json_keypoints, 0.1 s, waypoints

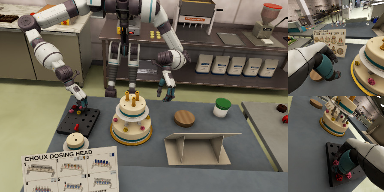R 598 -202 49, 0 0 -100, 61 79 0, 19, tips 21 37 154, 30 76 155, 6 77 155. L 593 329 191, 24 -26 -94, -76 -65 -1, 37, tips 22 -29 154, 30 -87 155, 6 -87 154. Base. Camera 1684 205 1021, -79 1 -61, -5 100 8
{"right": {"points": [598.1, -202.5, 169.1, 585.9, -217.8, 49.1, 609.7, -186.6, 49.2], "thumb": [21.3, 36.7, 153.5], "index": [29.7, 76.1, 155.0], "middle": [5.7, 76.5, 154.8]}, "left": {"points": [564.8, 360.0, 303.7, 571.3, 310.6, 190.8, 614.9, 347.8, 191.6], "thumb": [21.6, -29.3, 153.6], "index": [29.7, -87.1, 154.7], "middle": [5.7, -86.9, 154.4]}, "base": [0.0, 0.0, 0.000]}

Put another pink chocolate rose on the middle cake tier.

{"right": {"points": [598.3, -201.6, 169.2, 591.0, -210.5, 49.2, 605.0, -192.4, 49.2], "thumb": [21.9, 44.2, 151.5], "index": [29.6, 73.7, 154.6], "middle": [6.0, 75.0, 154.4]}, "left": {"points": [564.3, 360.5, 303.7, 570.9, 311.2, 190.8, 614.4, 348.3, 191.6], "thumb": [21.7, -29.0, 153.6], "index": [29.7, -86.6, 154.7], "middle": [5.7, -86.5, 154.3]}}
